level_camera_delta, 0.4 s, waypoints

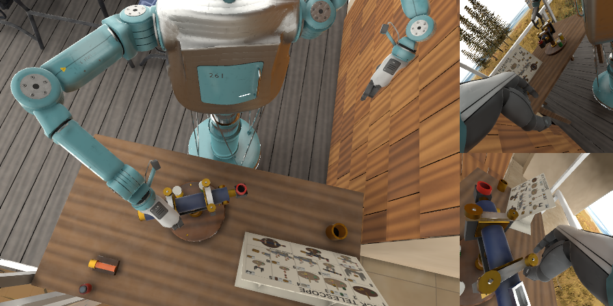R -155 888 114, -1 100 0, 73 1 -68, 23, tips 15 21 124, 15 73 126, 6 43 74. L 482 816 525, 0 100 0, 56 0 83, 33, tips 15 -14 124, 15 -80 125, 6 -44 74. Base. Camera 1122, 2 94 34, 100 -2 0

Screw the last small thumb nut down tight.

R499501500500435500501t500500500i500500500m500500500 L500500500500500500501t500500500i500500500m500500500
